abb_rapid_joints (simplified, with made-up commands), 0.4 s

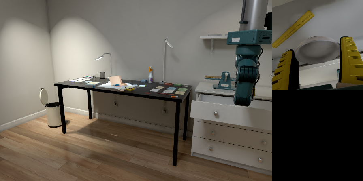R joints -37 -65 68 124 0 -100 0, 247 112 861, 37 29 -88, -61 79 0, 76. Torso joints 258. Base. Camera -1108 -683 1219, 42 87 -24, 90 -44 0
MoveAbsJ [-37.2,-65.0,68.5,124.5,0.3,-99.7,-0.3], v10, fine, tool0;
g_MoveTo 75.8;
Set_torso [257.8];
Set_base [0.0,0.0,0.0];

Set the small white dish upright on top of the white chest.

MoveAbsJ [-37.4,-65.1,68.5,124.5,0.2,-99.7,-0.2], v20, fine, tool0;
g_MoveTo 66.4;
Set_base [4.3,-5.2,-0.1];
